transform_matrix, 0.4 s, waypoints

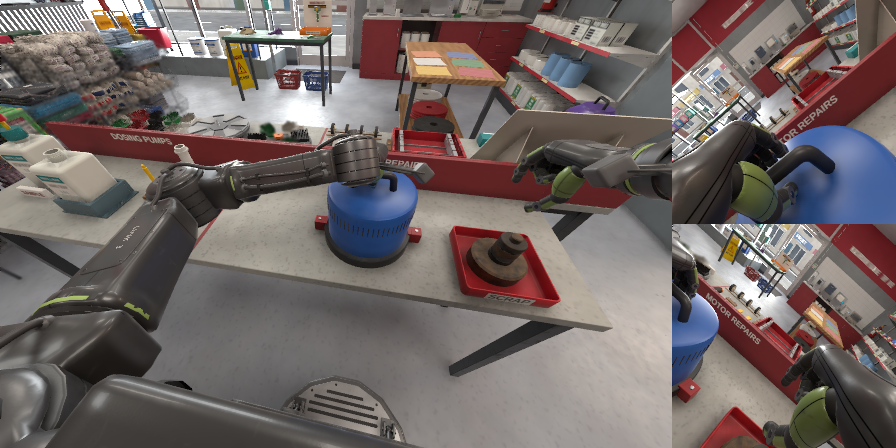R 474 -262 263, 30 7 -95, 93 21 30, 29, tips 15 16 124, 15 77 125, 7 43 74, -10 40 66, -22 39 60. L 561 6 189, 35 -4 -94, -93 10 -35, 19, tips 15 -34 122, 23 -70 127, 3 -65 126, -14 -67 123, -29 -71 110. Base. Camera 100 13 521, 66 13 -74, 19 -98 0
right matrix: -0.216 0.930 0.296 0.474 0.976 0.205 0.068 -0.262 0.003 0.304 -0.953 0.263; gripper: 0.029; thumb: 0.015 0.016 0.124; index: 0.015 0.077 0.125; middle: 0.007 0.043 0.074; ring: -0.010 0.040 0.066; little: -0.022 0.039 0.060
left matrix: -0.109 -0.931 0.349 0.561 -0.994 0.101 -0.040 0.006 0.002 -0.352 -0.936 0.189; gripper: 0.019; thumb: 0.015 -0.034 0.122; index: 0.023 -0.070 0.127; middle: 0.003 -0.065 0.126; ring: -0.014 -0.067 0.123; little: -0.029 -0.071 0.110
base: 0.000 0.000 0.000

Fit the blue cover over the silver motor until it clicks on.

right matrix: -0.216 0.930 0.298 0.475 0.976 0.205 0.068 -0.262 0.002 0.306 -0.952 0.262; index: 0.015 0.078 0.125; little: -0.021 0.039 0.060
left matrix: -0.110 -0.933 0.343 0.560 -0.994 0.103 -0.037 0.006 -0.001 -0.345 -0.939 0.185; gripper: 0.056; thumb: 0.015 -0.005 0.124; index: 0.022 -0.077 0.126; middle: 0.004 -0.076 0.126; ring: -0.013 -0.076 0.122; little: -0.028 -0.078 0.109
